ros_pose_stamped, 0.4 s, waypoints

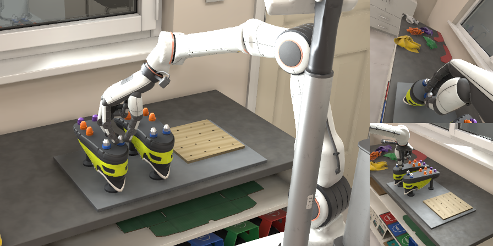R 561 306 183, -1 0 -100, 44 90 0, 11, tips 20 52 176, 34 83 178, 9 85 178, -14 57 92, -30 56 83. Base. Camera -889 861 981, 80 -41 -44, -44 -89 4
pose: {position: {x: 0.5611, y: 0.3060, z: 0.1831}, orientation: {x: -0.227, y: -0.974, z: 0.000, w: 0.006}}
gripper: {position: 0.0108}
thumb: {thumb_x: 0.0198, thumb_y: 0.0518, thumb_z: 0.1765}
index: {index_x: 0.0336, index_y: 0.0827, index_z: 0.1779}
middle: {middle_x: 0.0087, middle_y: 0.0851, middle_z: 0.1775}
ring: {ring_x: -0.0139, ring_y: 0.0574, ring_z: 0.0921}
little: {little_x: -0.0303, little_y: 0.0559, little_z: 0.0831}
base: {forward: 0.0000, left: 0.0000, turn_left: 0.000}

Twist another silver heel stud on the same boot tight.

pose: {position: {x: 0.5599, y: 0.3062, z: 0.1838}, orientation: {x: -0.421, y: -0.907, z: 0.000, w: 0.002}}
gripper: {position: 0.0000}
thumb: {thumb_x: 0.0244, thumb_y: 0.0794, thumb_z: 0.1655}
index: {index_x: 0.0311, index_y: 0.0689, index_z: 0.1729}
middle: {middle_x: 0.0078, middle_y: 0.0717, middle_z: 0.1716}
ring: {ring_x: -0.0138, ring_y: 0.0579, ring_z: 0.0852}
little: {little_x: -0.0291, little_y: 0.0575, little_z: 0.0780}
base: {forward: 0.0000, left: -0.0002, turn_left: 0.000}
